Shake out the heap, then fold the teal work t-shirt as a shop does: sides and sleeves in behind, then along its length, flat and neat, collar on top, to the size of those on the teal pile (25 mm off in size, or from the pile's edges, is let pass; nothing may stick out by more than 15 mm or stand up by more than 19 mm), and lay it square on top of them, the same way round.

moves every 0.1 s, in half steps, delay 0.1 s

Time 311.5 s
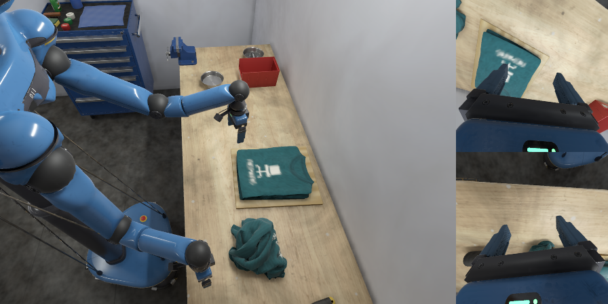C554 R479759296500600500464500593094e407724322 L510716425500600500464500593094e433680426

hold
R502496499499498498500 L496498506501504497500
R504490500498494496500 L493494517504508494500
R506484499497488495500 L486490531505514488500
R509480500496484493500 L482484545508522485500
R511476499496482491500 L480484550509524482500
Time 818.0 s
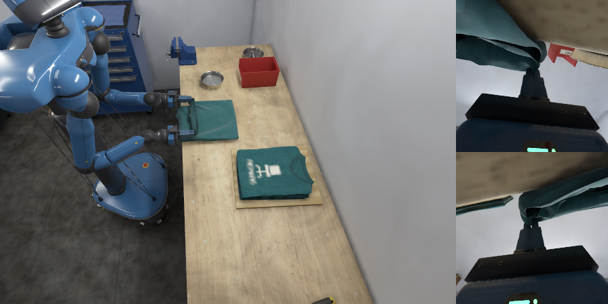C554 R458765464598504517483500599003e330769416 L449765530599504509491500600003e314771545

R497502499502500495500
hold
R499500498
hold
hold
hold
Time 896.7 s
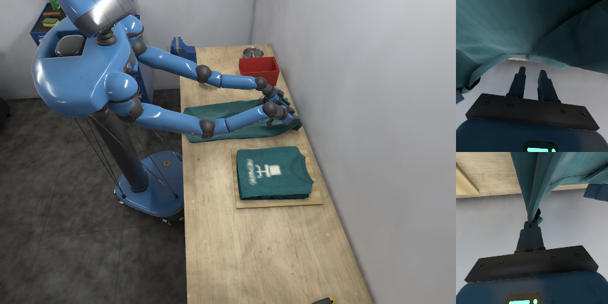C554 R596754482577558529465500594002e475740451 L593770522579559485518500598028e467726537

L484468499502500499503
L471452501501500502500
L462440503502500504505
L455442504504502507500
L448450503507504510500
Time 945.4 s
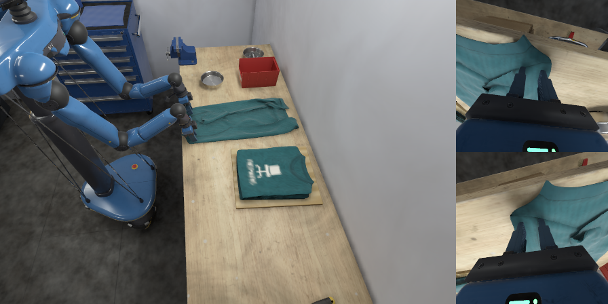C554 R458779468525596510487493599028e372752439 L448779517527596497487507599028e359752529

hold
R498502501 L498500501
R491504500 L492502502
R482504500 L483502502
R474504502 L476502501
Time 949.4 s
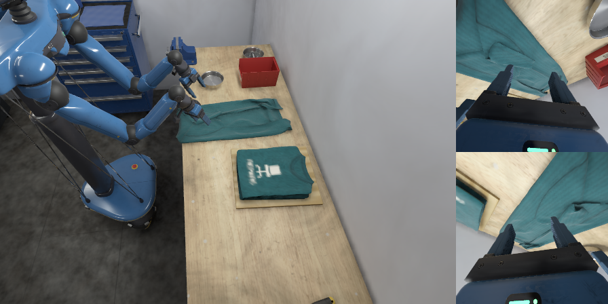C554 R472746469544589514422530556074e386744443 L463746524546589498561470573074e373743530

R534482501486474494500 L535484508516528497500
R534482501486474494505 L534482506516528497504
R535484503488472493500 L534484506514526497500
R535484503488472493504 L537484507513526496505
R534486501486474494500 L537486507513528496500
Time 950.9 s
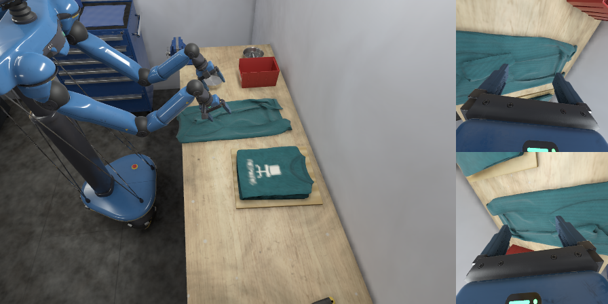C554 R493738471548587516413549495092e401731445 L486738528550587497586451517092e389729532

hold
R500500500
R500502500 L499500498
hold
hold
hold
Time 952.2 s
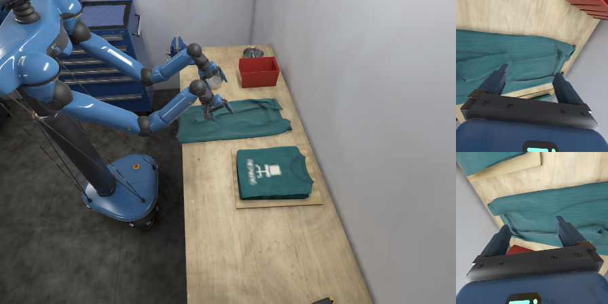C554 R497738472548587516413549495092e405731445 L490738529550587497586451517092e393729533

B522499500
B524500500
B527500500
B528499500
B530499501
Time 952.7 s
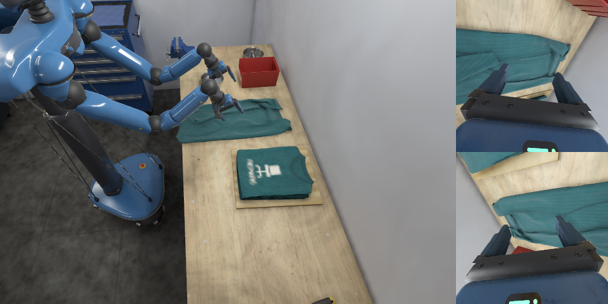C554 R510738473548587516413549495092e418731447 L502738530550587497586451517092e405729534

B531500501
B531500500
B531500500
B532499500
B531499500
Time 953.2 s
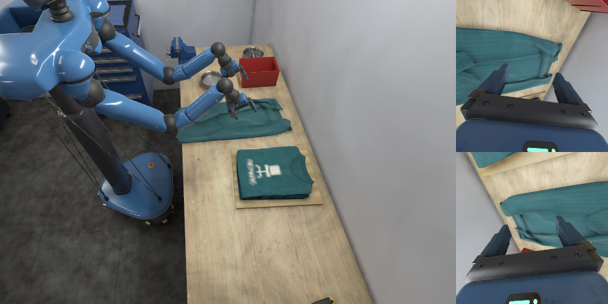C554 R527738476548587516413549495092e435731450 L519738533550587497586451517092e422729537

B529499500
B528500500
B527500500
B525500500
B523499500
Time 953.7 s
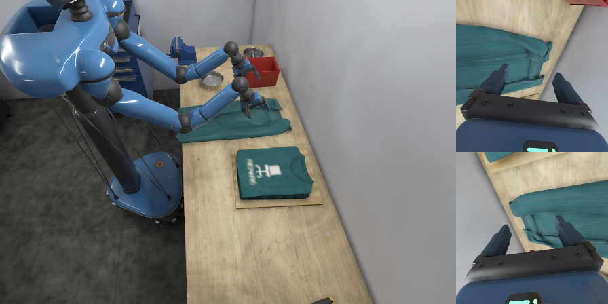C554 R543738478548587516413549495092e451731452 L536738535550587497586451517092e438729539

B520500500
B517500500
B514500500
B511499500
B507500500
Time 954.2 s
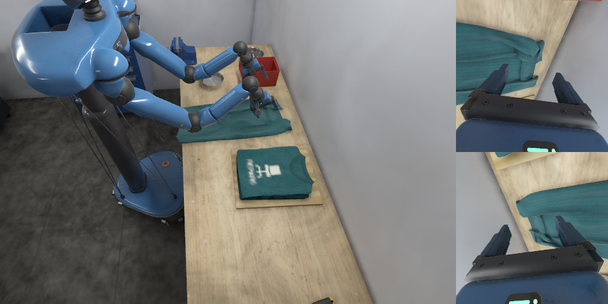C554 R554739480547587516413549495092e461731453 L546738537550587497586451517092e449729540

B503500500
hold
hold
hold
hold
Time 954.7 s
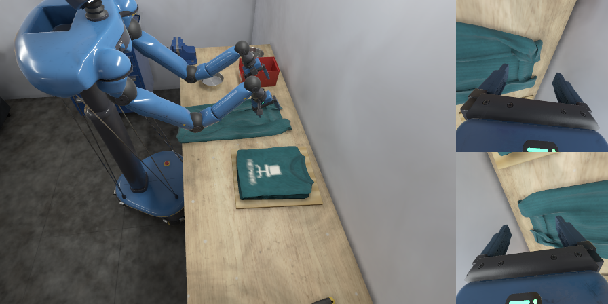C554 R555738480548587516413549495092e463731453 L548738537550587497586451517092e451729541

hold
hold
R500510500e500510500 L500510500e500510500
R498524501e500526500 L498524501e500526500
R498540501e500540500 L498540501e498540501
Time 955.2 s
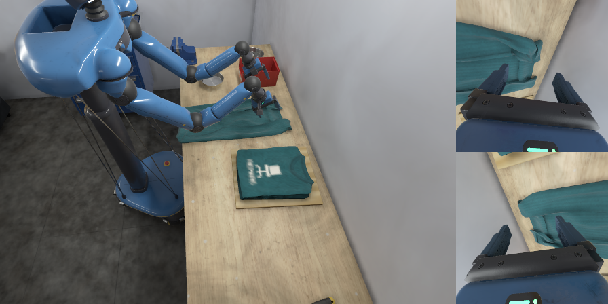C554 R555739480548587516413549495092e463732453 L548739537550587497585451517092e451730541

R500548500e497544499 L500548500e497544499
R502550499e497544499 L502550499e497544499
R500542500e500542500 L500542500e500542500
R500528500e504538500 L497528499e504538500
hold
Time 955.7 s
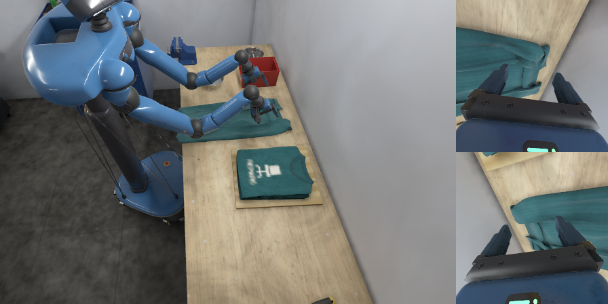C554 R555752480547587516413549495092e462744453 L548752537550587497586451517092e450742541

L500500500
R497498499
hold
hold
R498500501503506501500 L501500497496496500500
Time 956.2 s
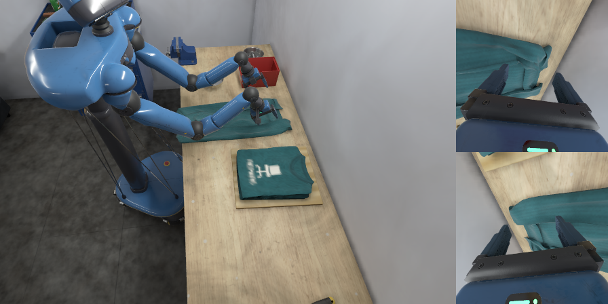C554 R555753480548587516413549495092e463746453 L548753537550587497586451517092e451744541

R497500499506512504495 L503500492492492497496
R496500500508520507500 L507498488488486497500
R493500499511526508490 L508498485485482496492
R491502500512528507500 L511498486482482495500
R491502500512528507485 L511500486482482495496
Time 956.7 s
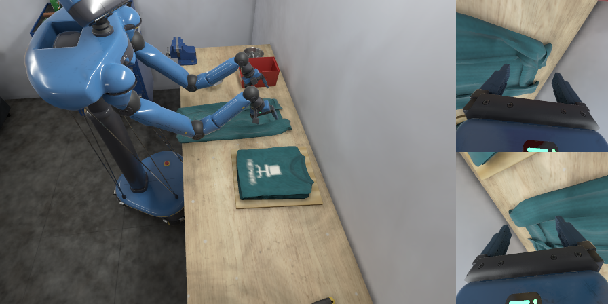C554 R554753480546588514411545510092e463746454 L549753534552585495582451530084e450744540

R492502502511526508500 L511500486482480495500
R492502502511526508495 L513502485482480495495
R489502501511528508500 L513502485482482495500
R489502501512528507495 L513500485483482497496
R489502501513526509500 L513500485483482497500
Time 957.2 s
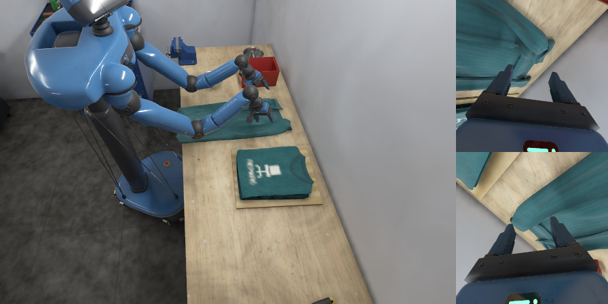C554 R552754480543590512415536538072e463746455 L553753530557582490573455552075e450745539

R489504501512526510495 L514502484482482495496
R487504502511528508500 L515504486482482495500
R487504502512528507495 L515502486484480494496
R487504502512528507500 L515502486484480494500
R487506502511526508495 L515504486482482495495
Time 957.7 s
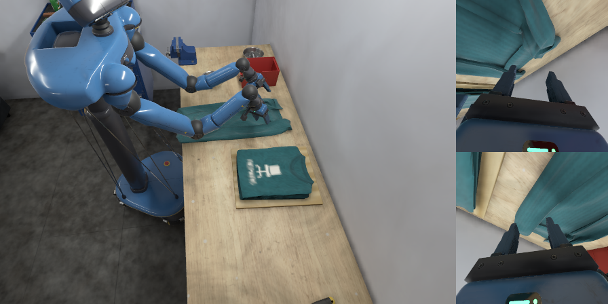C554 R549755480539591512426523563057e462746455 L557754526562577488560463571063e450745538

R486506503511526508500 L515504486482482495500
R486506503513528509495 L515506486483482497496
R487506504513528509500 L516506488483482497500
R487506502511528508495 L518504487482480495496
R486508503511526508500 L517506485482480495500
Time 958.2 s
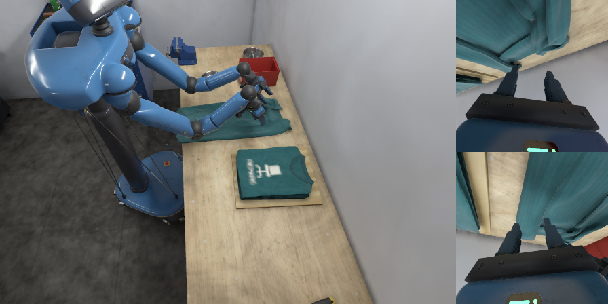C554 R545757481535593513444509582047e461747455 L562755523567573487545474586054e449745537

R484508503512526507495 L517506485482482495496
R486510503512528507500 L516508488482482495500
R486510503511528508495 L516508488484482494495
R485510505512528510500 L518510487484482494500
R485510505512526507496 L517510485482482495497
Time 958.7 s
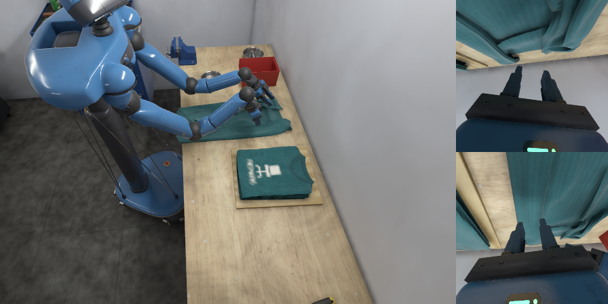C554 R541760482531594514468496595032e459749454 L567758519572568488527488595041e449745535

R486514503512524505500 L517510485485482496500
R484522503510520506500 L518516487488486497500
R484546503504512505500 L520536486493492499500
R484568503 L518554487
R486568503 L515554490
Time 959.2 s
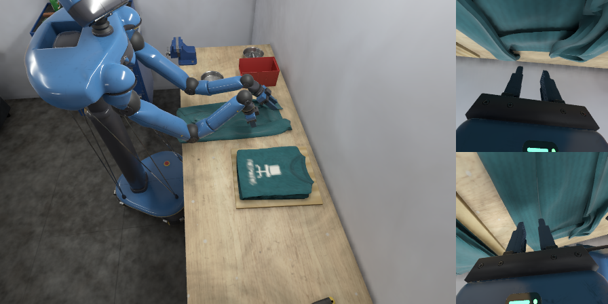C554 R537766483529594517488486598028e455753453 L572763515576565490513500599038e451743532

R488552503 L512542492
R493528504 L505520496
hold
hold
L500500500
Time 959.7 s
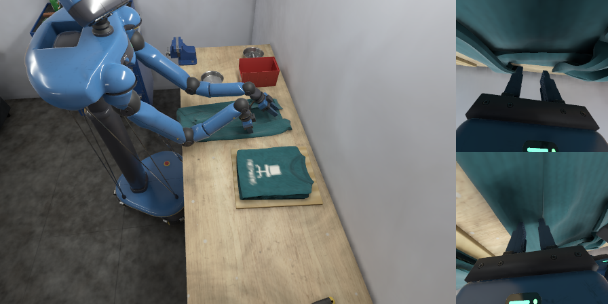C554 R535778484529594517488486598028e450758452 L575772513576565490513500599038e451742532

hold
hold
R499502498
hold
R500502500
R500504500
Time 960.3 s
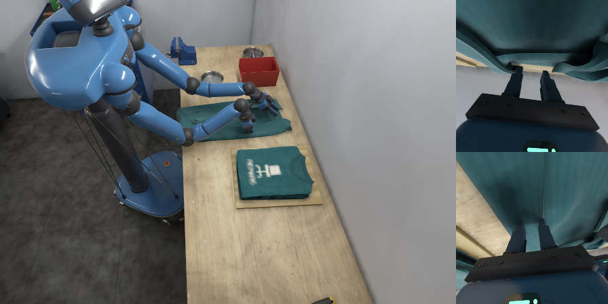C554 R535778483529594517488486598028e449758452 L575772513576565490513500599038e452742532

hold
R500502500
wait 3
R500504500 L503510501
L504518500
L504522500499500498500
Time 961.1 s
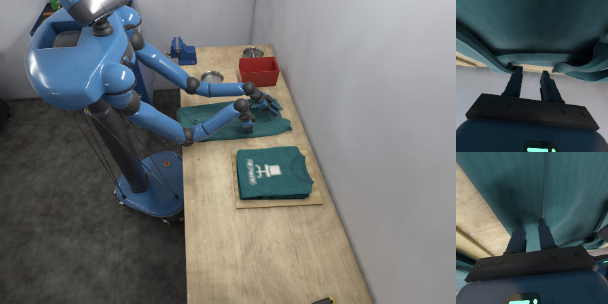C554 R535778484529594517488486598028e449758452 L575773513576564490513500599038e452742532

L504520500
L503514501
hold
hold
hold
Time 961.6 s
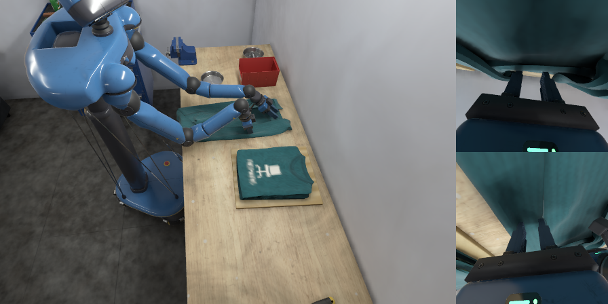C554 R535778484529594517488487598028e449758452 L576777513576564490513500599038e452741532

R500504500
L500502500
hold
L500502500
L500502500
L500504500
hold
L505502502
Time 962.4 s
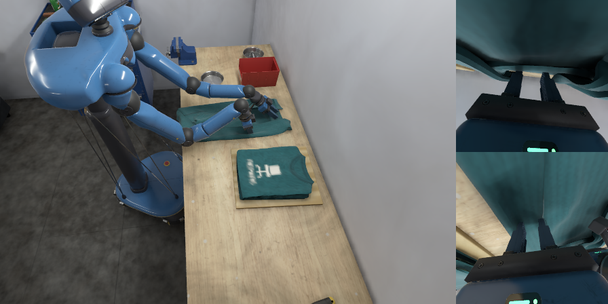C554 R535778484529594517488487598028e449758452 L576778513576564490513500599038e452742532

L512502503
L521502503
L526500503
R500506500 L526502503
L524502504
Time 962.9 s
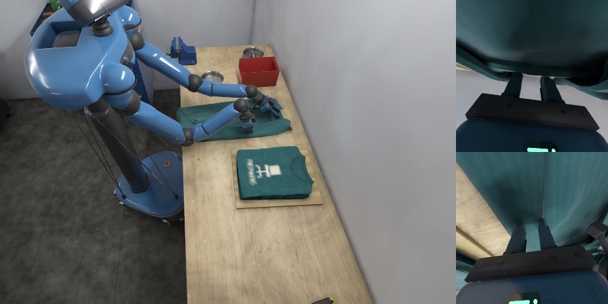C554 R535778484529594517488487598028e449758452 L579778514576564490513500599038e456736532

R500504500 L524502504
L524502504
L521504503
L516504501
L507502501
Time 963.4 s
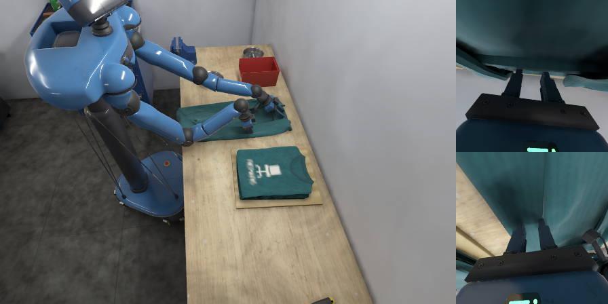C554 R535778484529594517488487598028e449758452 L586778515577564490513500599038e464722531

hold
hold
hold
L498488501
L496476500501500502505
L487460502502500504500
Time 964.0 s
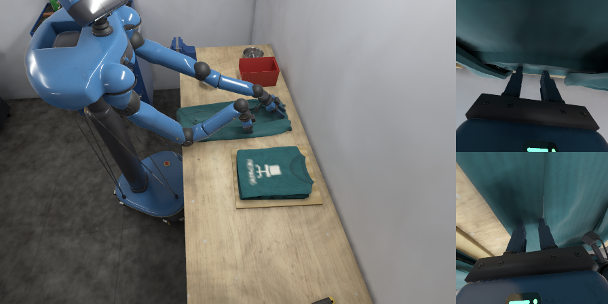C554 R535778483529594517488487598028e449758452 L587777515576564490513500599038e465720531

L482440504500500504514
L472432511501500506500
L468432520501500511507
L468444522503502512500
L472458520507508510506
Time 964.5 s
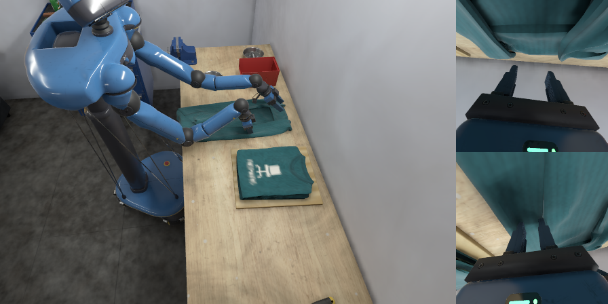C554 R535778484529594517488487598028e449758452 L580762517572568490513500599059e459732533

L475472517513514509500
L478478515518520509505
L481482516520522510500
L481482516520522510505
L480484514520522508500
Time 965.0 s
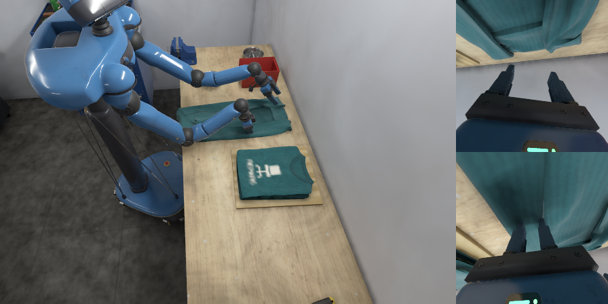C554 R535778484529594517488487598028e449758452 L573753522565576490528489595070e459732535

L482486513520522508506
L484488512520522508500
L485490514520522508505
L486492513520522510500
L488492512520522510506
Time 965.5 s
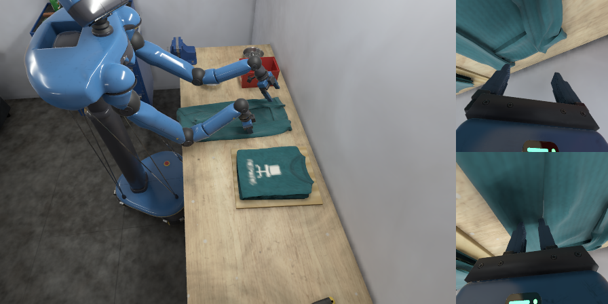C554 R535778484529594517488487598028e449758452 L568750526556582492548474584086e461730537

L490494512520522508500
L490496512520522508500
L494500510517518507500
L496500506512514505500
L499500503506508504500
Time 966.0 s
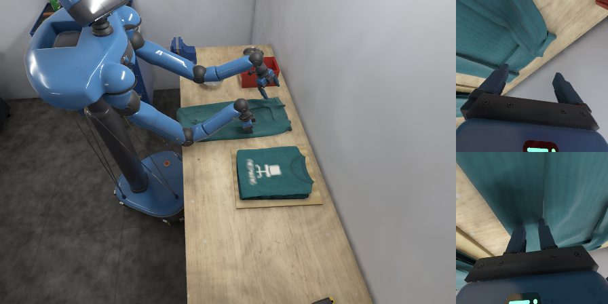C554 R535778484529594517488487598028e449758452 L565748529549587497566465566092e463726537

hold
hold
R500496500503500501500 L502502499496494497500
R500486500 L504504500493490495490
R499474503503500501500 L507508501488484490500
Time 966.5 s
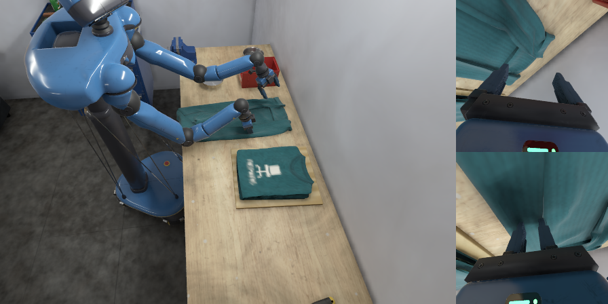C554 R535778484529594517488486598028e449758452 L565749530548588498568465564092e463726537

R497464504504500500500 L508510503484480486482
R495464504504500500500 L510514502482478486500
R496468506504500500500 L512512501482478486473
R496474506504498500500 L513514500482478486500
R495480507504498500500 L513516500482478486473
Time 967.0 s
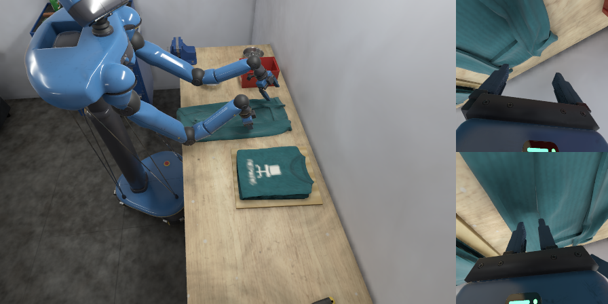C554 R534770485529594520488482598028e452756453 L568752530558581496551468580084e459732538

R493486508505500502500 L514514502482478486500
R492490511505500502500 L514514502482478486493
R488494521512500503500 L514516502481484489500
R482498536520500504503 L515518499480490492492
R475500550522500505500 L517520498480494492500
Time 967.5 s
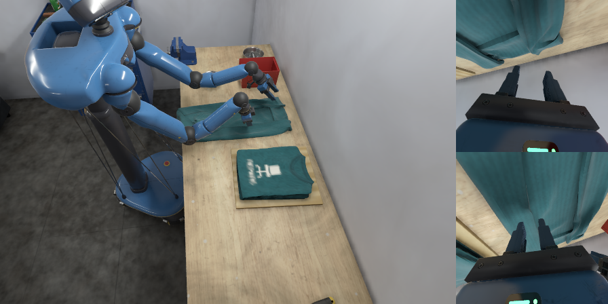C554 R532766488527592527487476596028e452756453 L572756530568573495530479593049e456737538

R470500566524500504504 L519522498481494494493
R466502581524500504500 L521522498481494494500
R462506585522498505500 L522520500481494494496
R466506572517498503500 L518518500484494494500
R474506553514500502500 L513512498487496495500
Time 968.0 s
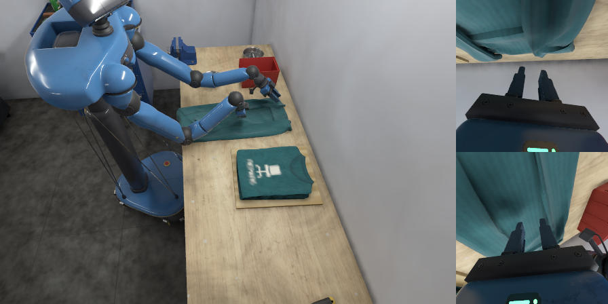C554 R524767507523585546488455589032e447759455 L578762530573567486523494597030e456737541

R487502528 L506506499
R495500509
hold
hold
R503504505 L504506500
